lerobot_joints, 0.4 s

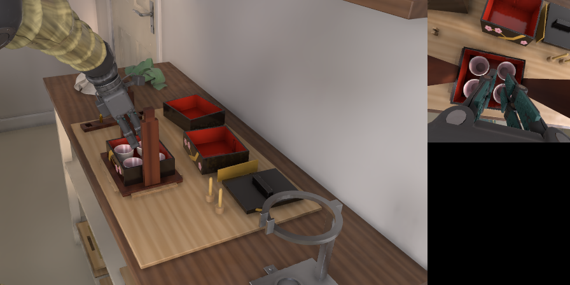R joints 143 23 57 125 -75 -57 82, 598 25 979, 37 4 -93, 13 -99 1, 20. Torso joints 475. Base. Camera 523 -967 1517, 23 84 -49, 97 -25 4
{"j1.pos": 142.6, "j2.pos": 23.2, "j3.pos": 56.7, "j4.pos": 124.6, "j5.pos": -75.3, "j6.pos": -56.8, "j7.pos": 81.6, "grip.pos": 18, "t1.pos": 475.5, "forward.pos": 0.0, "left.pos": 0.0, "turn_left.pos": 0.0}

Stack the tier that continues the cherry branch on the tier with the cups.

{"j1.pos": 141.2, "j2.pos": 16.8, "j3.pos": 54.7, "j4.pos": 111.9, "j5.pos": -62.7, "j6.pos": -64.6, "j7.pos": 95.2, "grip.pos": 25, "t1.pos": 475.8, "forward.pos": 0.0, "left.pos": 0.0, "turn_left.pos": 0.0}
